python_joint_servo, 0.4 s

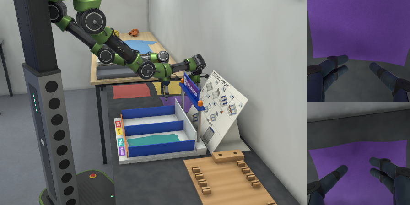R joints 13 38 56 37 -80 103, 714 -307 58, 4 -4 -100, -50 -87 2, 41, tips 0 -30 146, 12 28 147, -12 28 147. L joints -37 41 49 39 -86 96, 545 -210 58, 1 2 -100, -50 -87 -2, 40, tips 0 29 146, 12 -28 146, -12 -28 147. Torso joints 654. Base. Camera -575 -1546 795, 56 72 -41, 79 -62 -2
right.servo_j([0.228, 0.657, 0.970, 0.641, -1.389, 1.803])
right.gripper.move(0.041)
right.move_thumb(0.000, -0.030, 0.146)
right.move_index(0.012, 0.028, 0.147)
right.move_middle(-0.012, 0.028, 0.147)
left.servo_j([-0.646, 0.721, 0.858, 0.672, -1.494, 1.672])
left.gripper.move(0.040)
left.move_thumb(0.000, 0.029, 0.146)
left.move_index(0.012, -0.028, 0.146)
left.move_middle(-0.012, -0.028, 0.147)
torso.move(0.654)
base.move(0.000, 0.000, 0.000)

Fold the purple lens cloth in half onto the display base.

right.servo_j([0.228, 0.654, 0.998, 0.639, -1.408, 1.817])
right.move_index(0.012, 0.028, 0.146)
right.move_middle(-0.012, 0.028, 0.146)
left.servo_j([-0.646, 0.719, 0.882, 0.671, -1.509, 1.685])
left.move_index(0.012, -0.029, 0.146)
torso.move(0.638)
